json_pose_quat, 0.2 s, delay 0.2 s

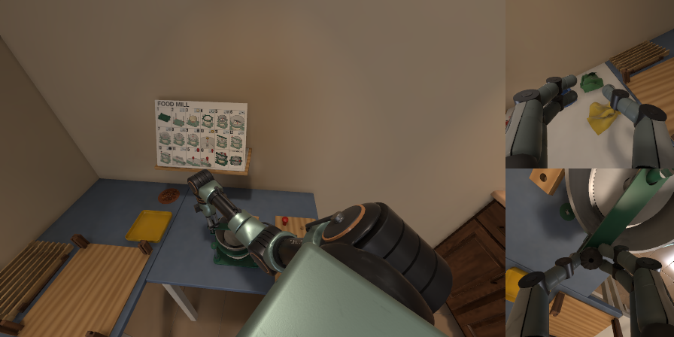R 555 -300 204, 0 0 -100, -96 27 0, 20, tips 0 -19 145, 12 19 146, -12 19 146. L 508 367 364, 84 43 -34, 29 -87 -39, 32, tips 0 25 145, 12 -24 147, -12 -24 147. Base. Head -48 40. Camera 111 -64 896, 51 -57 -64, -75 -66 0
{"right": {"position": [0.555, -0.300, 0.204], "rotation": [0.001, -0.606, 0.795, 0.000], "gripper": 0.020, "thumb": [0.000, -0.019, 0.145], "index": [0.012, 0.019, 0.146], "middle": [-0.012, 0.019, 0.146]}, "left": {"position": [0.508, 0.367, 0.364], "rotation": [0.250, -0.818, -0.021, -0.518], "gripper": 0.032, "thumb": [0.000, 0.025, 0.145], "index": [0.012, -0.024, 0.147], "middle": [-0.012, -0.024, 0.147]}, "base": [0.000, 0.000, 0.000], "head": [-0.844, 0.698]}

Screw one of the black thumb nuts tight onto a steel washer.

{"right": {"position": [0.554, -0.301, 0.205], "rotation": [0.000, -0.231, 0.973, 0.000], "gripper": 0.005, "thumb": [0.000, 0.005, 0.134], "index": [0.012, 0.000, 0.139], "middle": [-0.012, -0.002, 0.138]}, "left": {"position": [0.507, 0.367, 0.364], "gripper": 0.033, "thumb": [0.000, 0.026, 0.145], "middle": [-0.012, -0.025, 0.147]}}
